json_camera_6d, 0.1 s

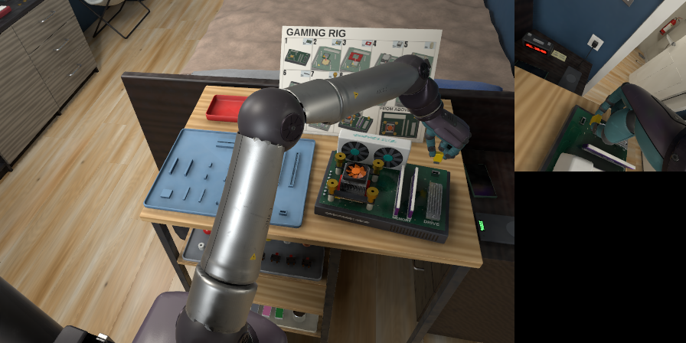R 425 -42 875, 9 65 75, 93 22 -30, 5, tips 15 32 124, 16 58 125, 6 45 63, -10 43 56, -22 42 51. Base. Camera 774, -8 -68 -73
{"arm": {"position": [0.425, -0.042, 0.875], "rotation": [0.360, -0.724, 0.588, 0.929, 0.219, -0.298], "gripper": 0.005, "thumb": [0.015, 0.032, 0.124], "index": [0.016, 0.058, 0.125], "middle": [0.006, 0.045, 0.063], "ring": [-0.010, 0.043, 0.056], "little": [-0.022, 0.042, 0.051]}, "base": [0.000, 0.000, 0.000]}

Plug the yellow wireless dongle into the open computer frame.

{"arm": {"position": [0.437, -0.025, 0.897], "rotation": [0.365, -0.727, 0.582, 0.927, 0.222, -0.303], "gripper": 0.000, "thumb": [0.019, 0.061, 0.112], "index": [0.022, 0.028, 0.111], "middle": [0.006, 0.045, 0.062], "ring": [-0.010, 0.043, 0.056], "little": [-0.022, 0.042, 0.051]}, "base": [0.000, 0.000, 0.000]}
